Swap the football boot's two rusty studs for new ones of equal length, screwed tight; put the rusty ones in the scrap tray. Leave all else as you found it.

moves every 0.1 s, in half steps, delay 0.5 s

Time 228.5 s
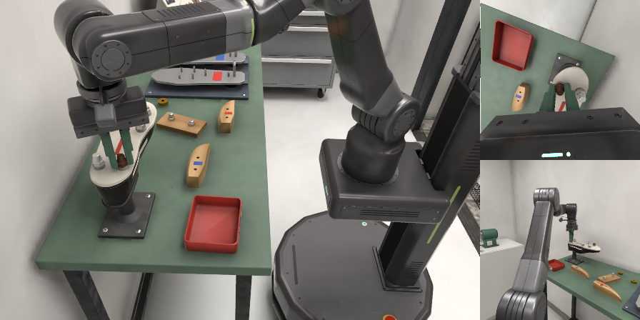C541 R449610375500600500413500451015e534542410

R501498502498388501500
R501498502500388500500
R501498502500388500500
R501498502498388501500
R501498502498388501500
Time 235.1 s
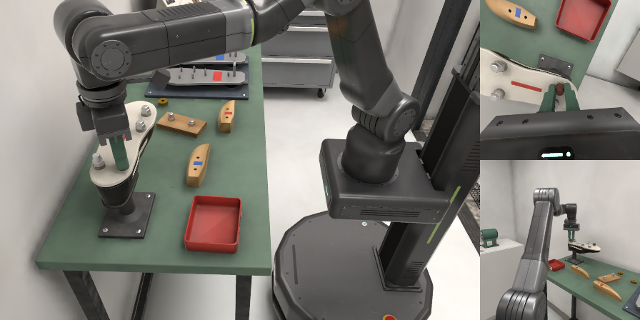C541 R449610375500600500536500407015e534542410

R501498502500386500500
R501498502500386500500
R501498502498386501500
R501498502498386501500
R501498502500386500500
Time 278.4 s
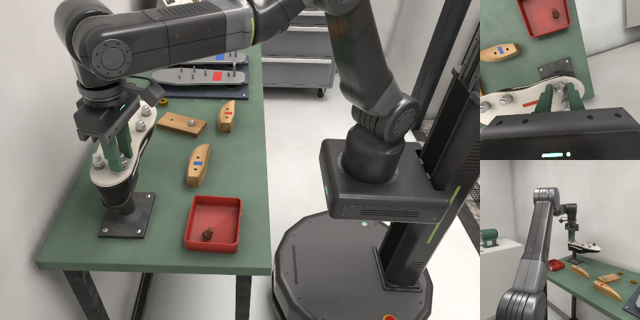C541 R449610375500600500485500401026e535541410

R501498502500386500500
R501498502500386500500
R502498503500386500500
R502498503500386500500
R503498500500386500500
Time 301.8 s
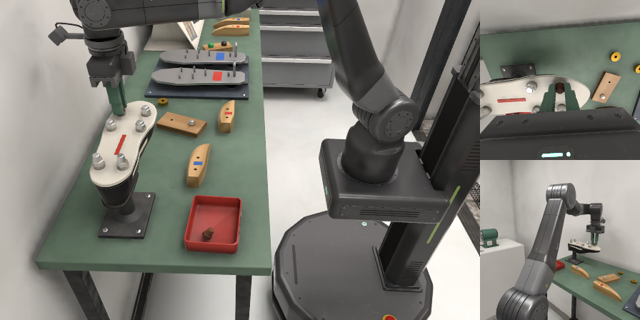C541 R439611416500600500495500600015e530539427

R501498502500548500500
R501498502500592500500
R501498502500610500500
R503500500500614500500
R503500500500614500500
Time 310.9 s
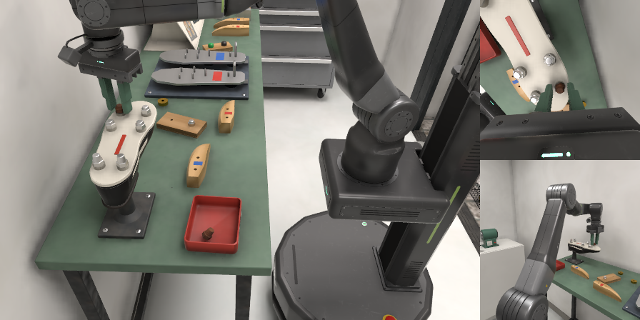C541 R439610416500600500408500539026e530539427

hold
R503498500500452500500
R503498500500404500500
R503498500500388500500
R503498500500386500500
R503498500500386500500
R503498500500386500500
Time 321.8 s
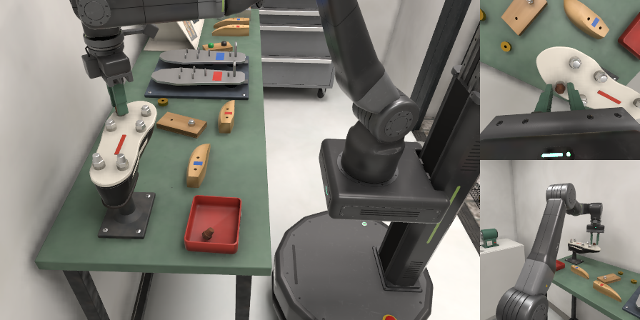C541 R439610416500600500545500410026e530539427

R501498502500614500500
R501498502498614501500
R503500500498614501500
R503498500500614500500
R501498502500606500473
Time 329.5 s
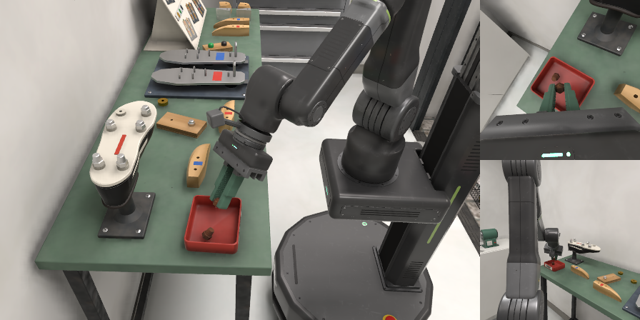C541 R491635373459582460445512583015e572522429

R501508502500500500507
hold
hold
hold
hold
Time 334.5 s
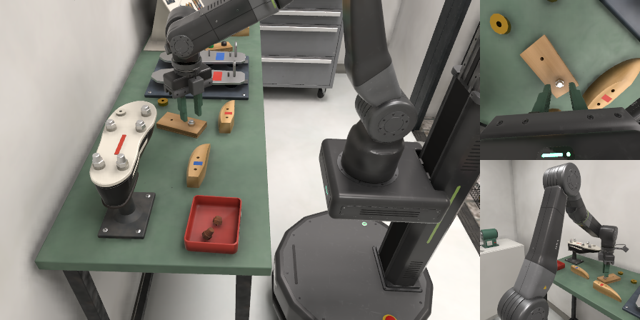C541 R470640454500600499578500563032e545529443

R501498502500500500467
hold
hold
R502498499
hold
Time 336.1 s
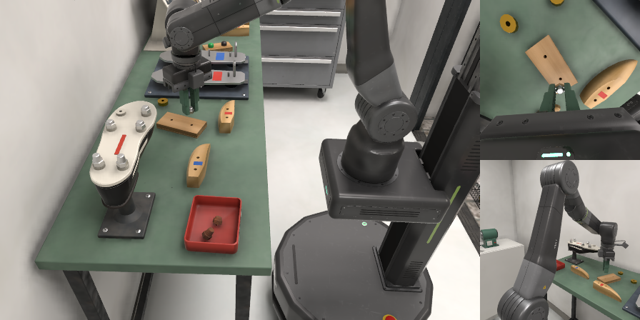C541 R469633454499600500574501567015e548528443

R454424442500454500500
R445450428500454500500
R437472420500454500500
R434490416500456500500
R436502418500460500500
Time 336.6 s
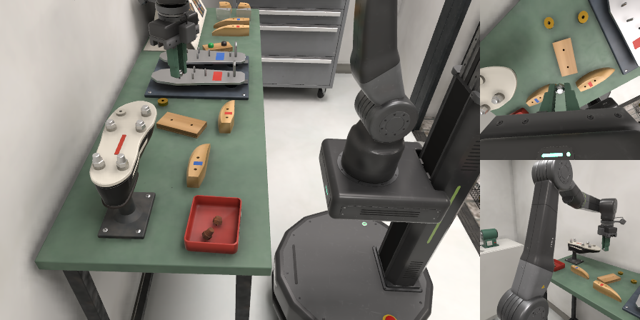C541 R464604448500600500549500587015e555525442

R446514430498470501500
R458524446498478501500
R475528468498486501500
R490530485500492500500
R499518496
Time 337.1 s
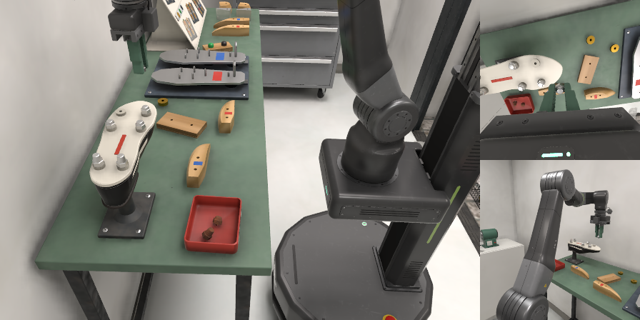C541 R448594427500600500508500600015e542531434

R500504500498498501500
hold
hold
hold
hold
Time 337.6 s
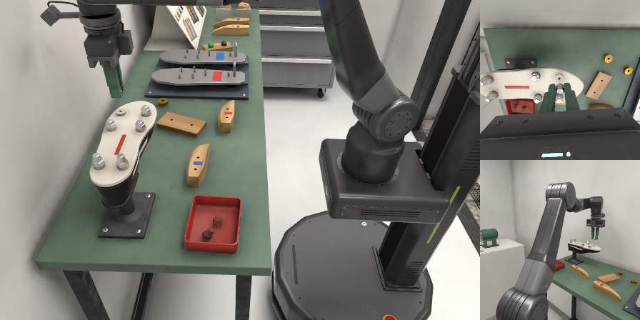C541 R439601417500600500492500600015e531538428

hold
R504498502
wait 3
R500512500
R500528500
R500532500
R500528500
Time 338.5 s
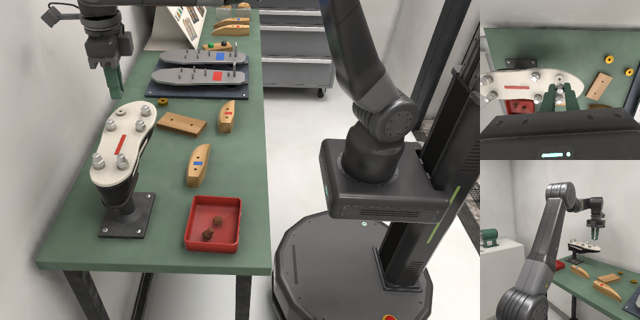C541 R439601417500600500491500600015e531538428

R500522500
R501514502
R503506500
R501502502
hold
hold
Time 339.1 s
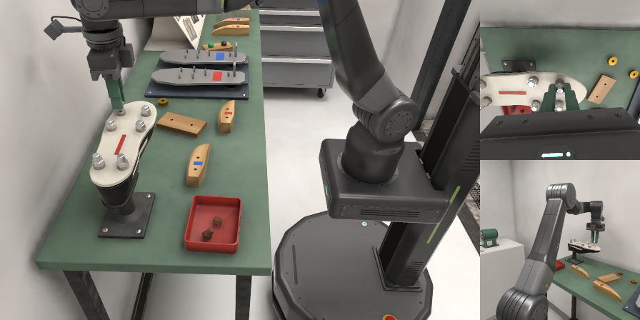C541 R439608416500600500491500600015e530539428

R501502502500546500500
R501502502500594500500
R501502502500610500500
R501502502500610500500
R501502502500610500500
R501502502500610500500
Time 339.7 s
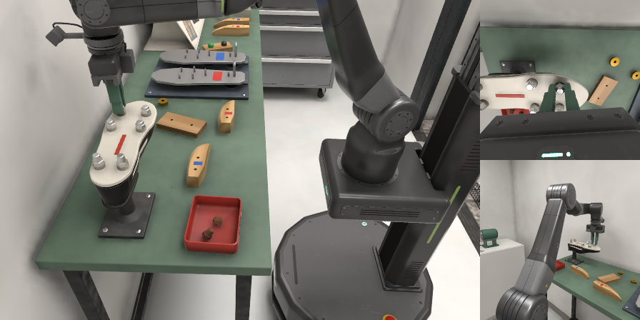C541 R438610416500600500491500600015e530539427

R501502502500610500500
R501502502500610500500
R501502502500612500500
R501502502500612500500
R501502502500610500500
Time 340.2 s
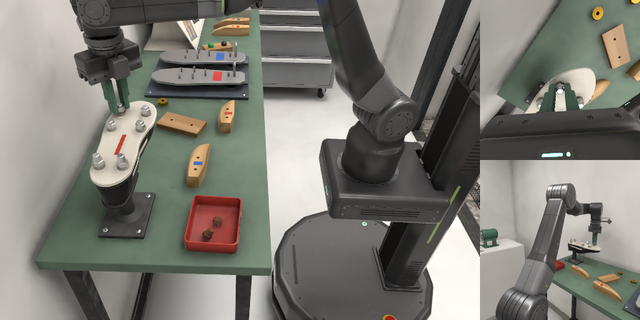C541 R438610416500600500577500563015e530539427

R501502502500610500500
R501502502500610500500
R501502502500610500500
R501502502500612500500
R501502502500612500500
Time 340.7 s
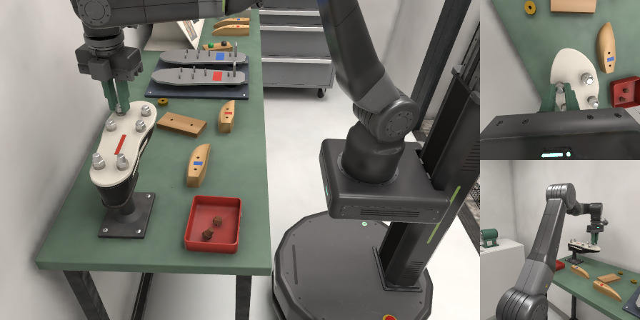C541 R439610416500600500593500464015e530539427

R501502502498610501500
R501502502498610501500
R501502502500610500500
R501502502500610500500
R501502502498612501500
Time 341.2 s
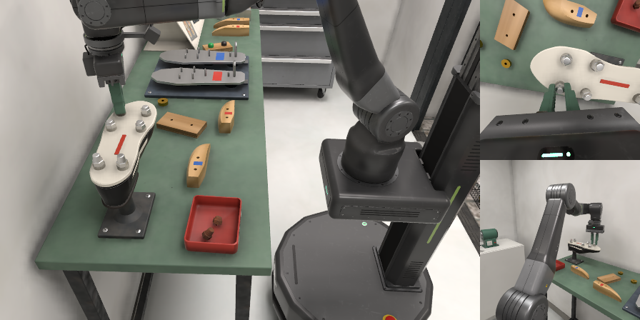C541 R439610416500600500516500401015e530539427

R501502502498612501500
R501502502500610500500
R501502502500610500500
R501502502500610500500
R501502502500610500500
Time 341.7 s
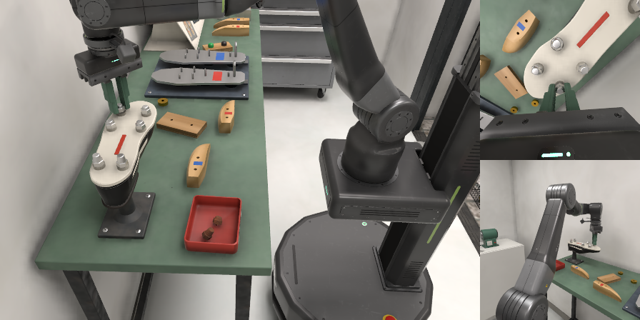C541 R439610416500600500423500436015e530539427

R501502502498612501500
R501502502498604501500
R501502502500564500500
R501502502500522500500
hold
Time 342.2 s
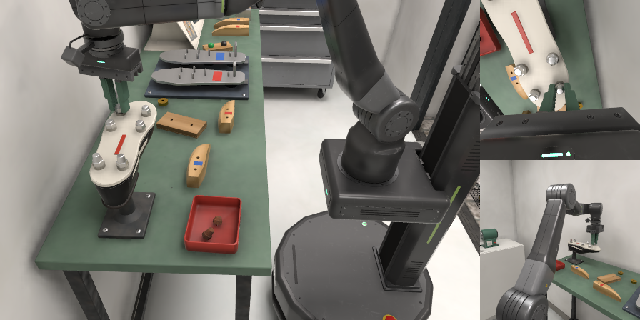C541 R439610416500600500406500535015e530539427

hold
R501502502500500500511
hold
hold
hold
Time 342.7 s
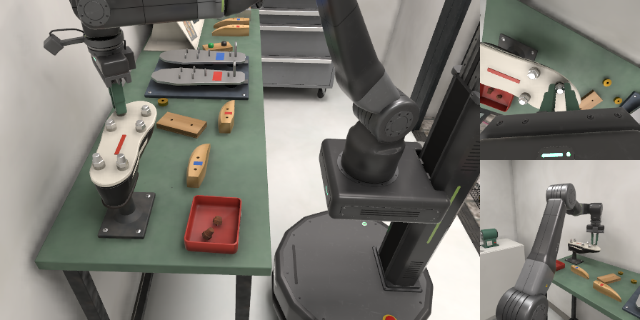C541 R438610416500600500451500587015e530539427

hold
hold
R503496500500474500500
R503496500500428500500
R503498500500398500500
R501498502500388500500
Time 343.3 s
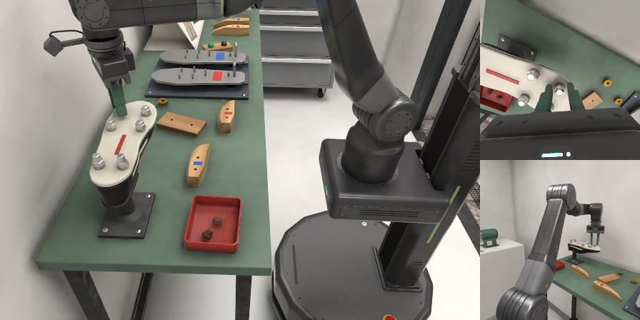C541 R438611416500600500451500587026e530539427

R501498502500386500500
R504498502498386501500
R504498502498386501500
R504498502500386500500
R501498502500386500500
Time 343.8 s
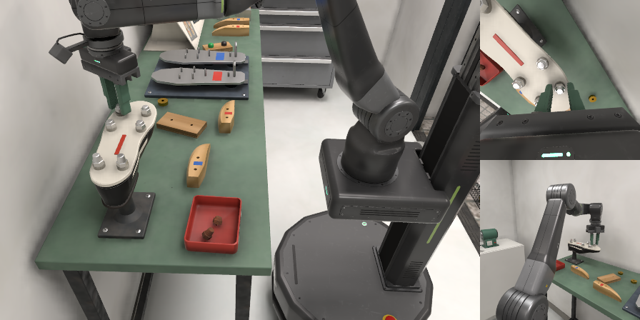C541 R438610416500600500412500547026e530539427

R500498500500386500500
R503498500501386502500
R503498500501386502500
R503498500500386500500
R501498502500386500500
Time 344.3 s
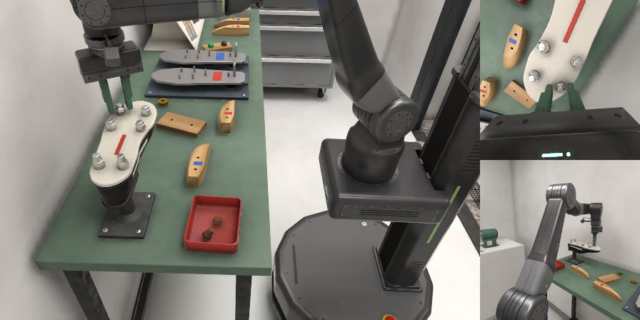C541 R439610416500600500418500443026e530539427

R501498502500386500500
R503498500500386500500
R503500500500386500500
R501498502500386500500
R501498502500386500500
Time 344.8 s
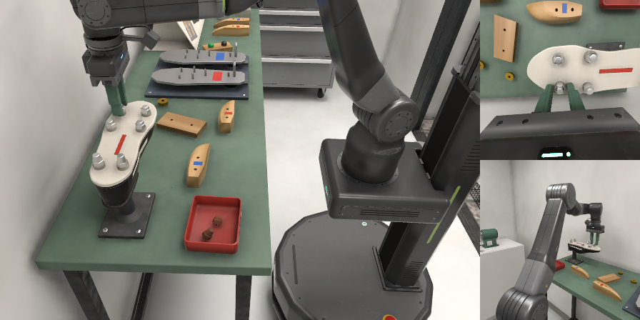C541 R439610416500600500513500401026e530539427

R503498500501388502500
R503500500501388502500
R503498500500386500500
R501498502500386500500
R502498503500386500500
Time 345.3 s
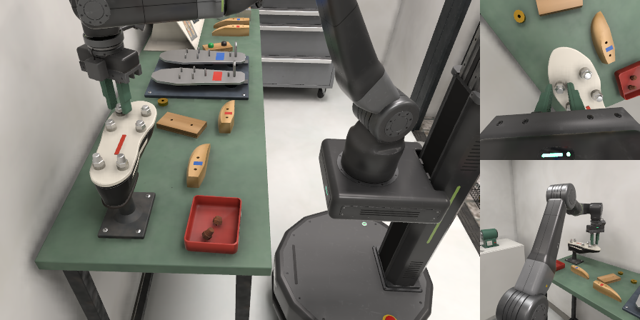C541 R438610416500600500594500465026e530539427

R502498503500412500473
R503498500498458501500
hold
R501498502500500500500
hold
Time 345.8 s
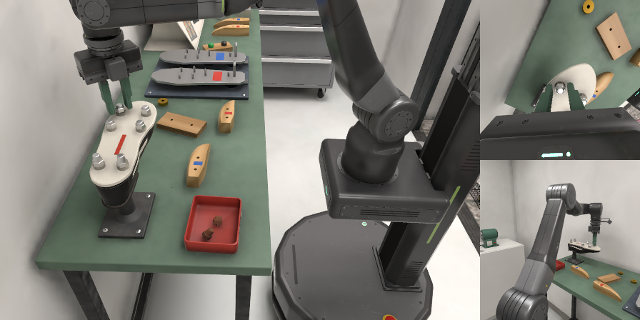C541 R439610416500600500574500567026e530539427

hold
hold
hold
R501498502500548500500
R501498502500596500500
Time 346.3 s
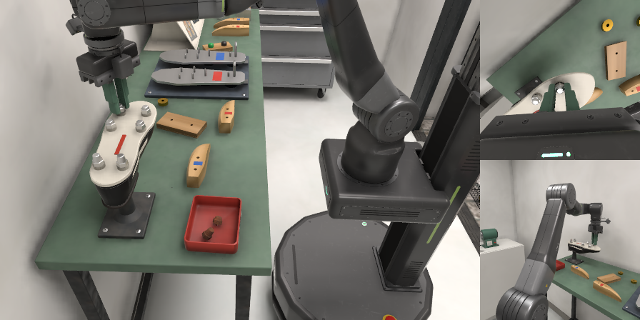C541 R439610416500600500552500586015e530539427

R501498502500612500500
R502498503500614500500
R502498503500614500500
R502498503500614500500
R502498503500614500500
R502498503500614500500
R504498502500614500500
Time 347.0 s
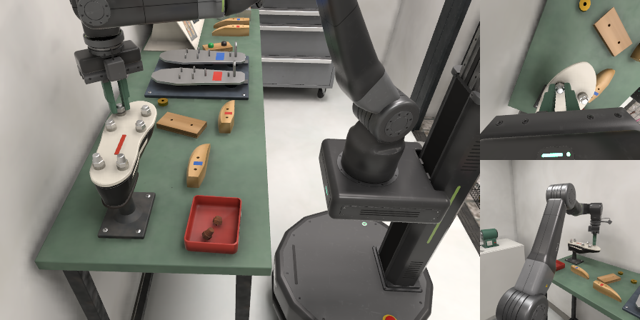C541 R439610416500600500590500544015e530539427

R504498502499614498500
R504498502499614498500
R504498502500614500500
R504498502500614500500
R504498502499614498500
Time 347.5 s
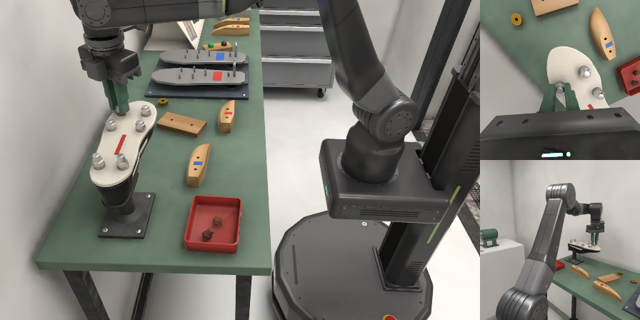C541 R438610416500600500586500449015e530539427

R504498502499614498500
R504498502500614500500
R504498502500614500500
R503498500500614500500
R503498500500614500500
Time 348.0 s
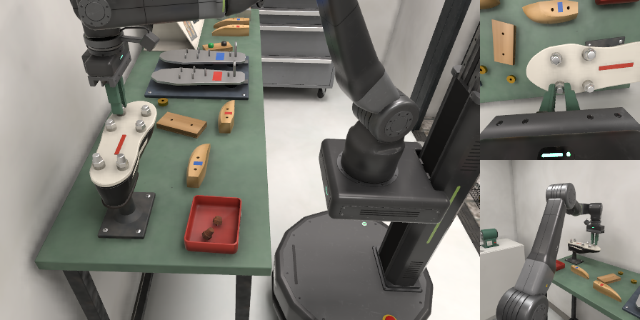C541 R438610416499600500484500401015e530539427

R503498500498614501500
R503498500498614501500
R503498500500614500500
R503498500500614500500
R503498500498606501511
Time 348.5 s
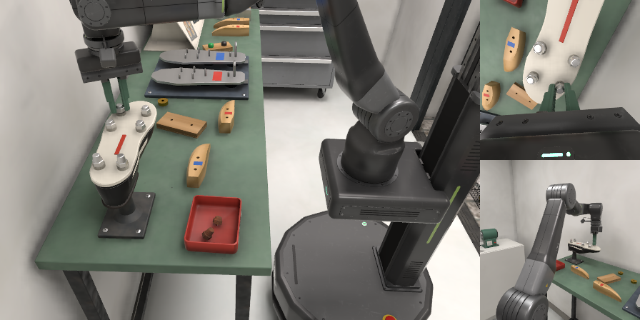C541 R439610416500600500405500469015e530539427

R501498502498566501500
R501498502500522500500
hold
R503500500500492500500
R503500500500452500500
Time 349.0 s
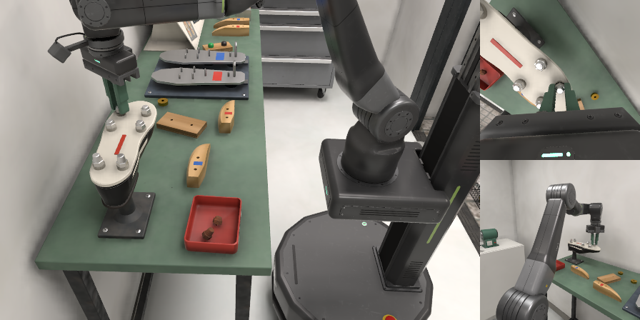C541 R439610416500600500421500562015e530539427

R503498500500408500500
R501498502500388500500
R501498502500386500500
R501498502500386500500
R503498500500386500500
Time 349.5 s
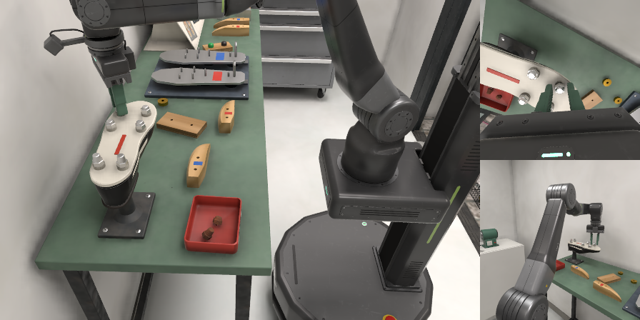C541 R439610416500600500450500587026e530539427

R503498500500386500500
R503498500500386500500
R501498502500386500500
R501498502500386500500
R501498502500386500500
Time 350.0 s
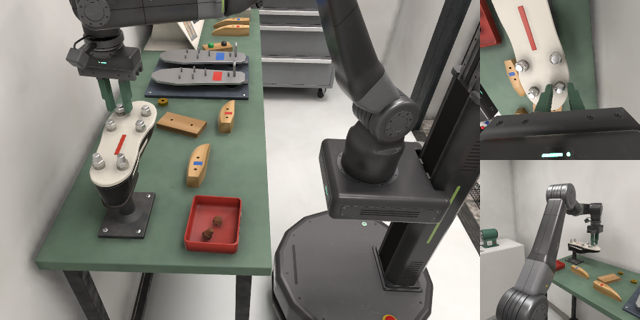C541 R439610416500600500401500516026e530539427

R503498500500386500500
R504498502500388500500
R504500502500388500500
R501498502500386500500
R501498502500386500500
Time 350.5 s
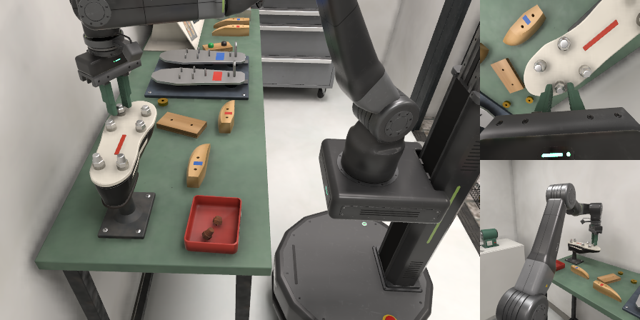C541 R439610416500600500450500414026e530539427

R503498500500386500500
R503498500500386500500
R501498502500386500500
R501500502501386502500
R503500500501386502500
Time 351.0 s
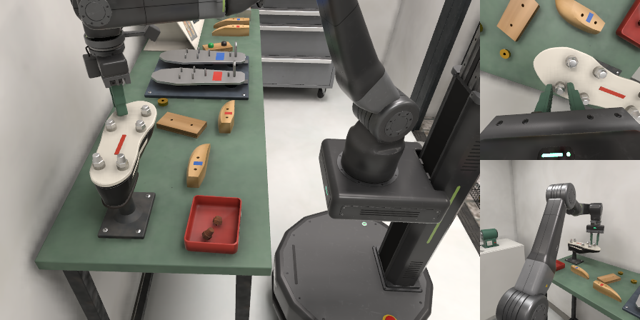C541 R439610416500600500543500410026e530539427

R503498500500386500500
R501498502500386500500
R501498502500394500473
R503498500500434500500
hold
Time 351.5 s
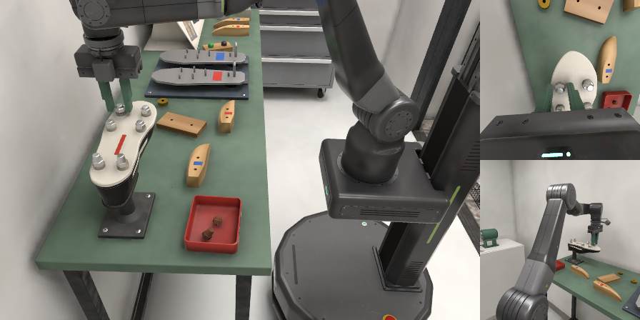C541 R439610417500600500600500497026e530539427

hold
hold
hold
hold
hold
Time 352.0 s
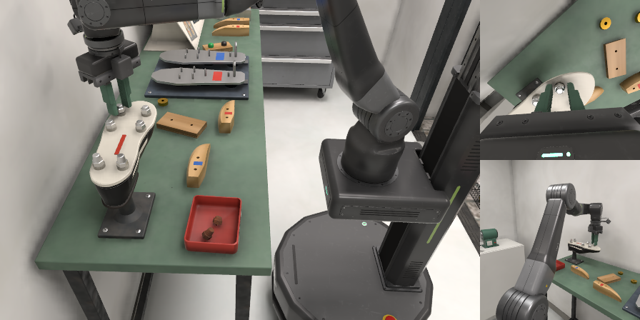C541 R439610416500600500553500585026e530539427

R501498502500548500500
R501498502500596500500
R501498502500612500500
R501498502500614500500
R502498503500614500500
R502498503500614500500
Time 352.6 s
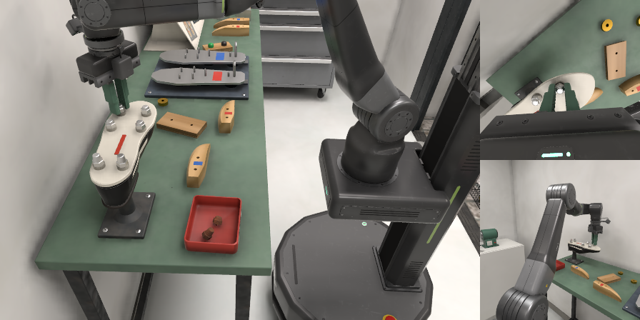C541 R439610416500600500556500583015e530539427

R504498502500614500500
R504498502500614500500
R504498502500614500500
R504498502500614500500
R504498502500614500500
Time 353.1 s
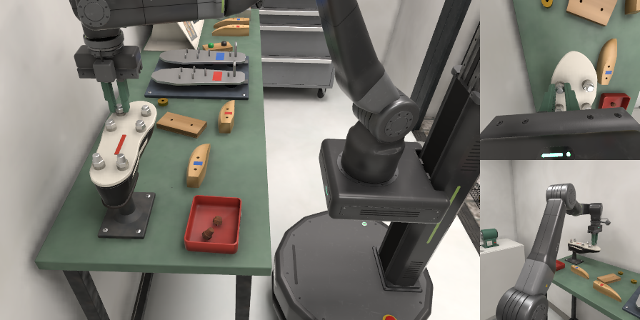C541 R439610416500600500600500490015e530539427

R504498502500614500500
R504498502500614500500
R504498502500614500500
R504498502500614500500
R504498502500614500500
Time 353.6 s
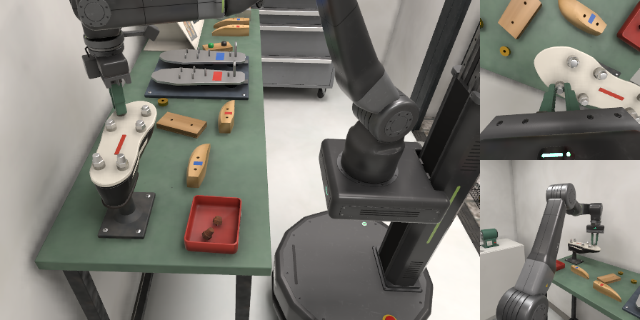C541 R439610416500600500547500412015e530539427

R503498500500614500500
R503498500500614500500
R503498500498612501500
R503498500498612501500
R503498500500614500500
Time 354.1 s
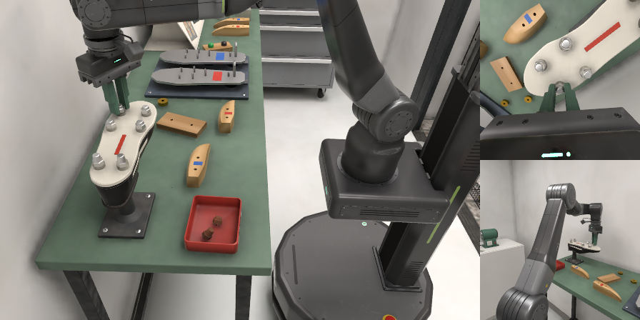C541 R439610416500600500435500424015e530539427

R503498500500614500500
R503498500500614500500
R503498500500606500511
R501498502500566500500
hold
